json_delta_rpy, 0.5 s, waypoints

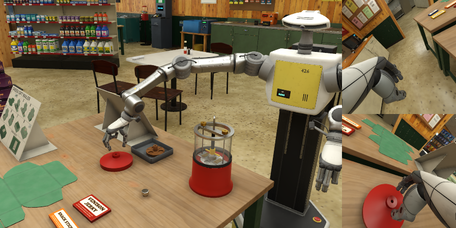R 735 -634 98, 0 0 -100, 84 -55 0, 55, tips 13 15 134, 26 87 136, 7 86 135, -11 43 71. L 600 274 205, 0 0 -100, -99 -17 0, 30, tips 15 -27 134, 25 -73 135, 7 -74 135, -11 -44 71. Base. Camera 1569 411 794, -72 -59 -37, -64 77 0

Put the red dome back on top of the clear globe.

{"right": {"position": {"x": 5.9, "y": -4.9, "z": -44.9}, "rotation": {"roll": -0.3, "pitch": -0.2, "yaw": 0.5}, "grip": 0.54, "thumb": {"thumb_x": -0.2, "thumb_y": -0.2, "thumb_z": 0.0}, "middle": {"middle_x": 0.0, "middle_y": 0.1, "middle_z": 0.0}, "ring": {"ring_x": 0.0, "ring_y": 0.1, "ring_z": 0.0}}, "left": {"thumb": {"thumb_x": -0.1, "thumb_y": 0.7, "thumb_z": -0.7}, "index": {"index_x": 0.5, "index_y": 0.8, "index_z": 0.0}, "middle": {"middle_x": 0.0, "middle_y": 0.1, "middle_z": -0.1}, "ring": {"ring_x": 0.0, "ring_y": 0.0, "ring_z": 0.1}}}
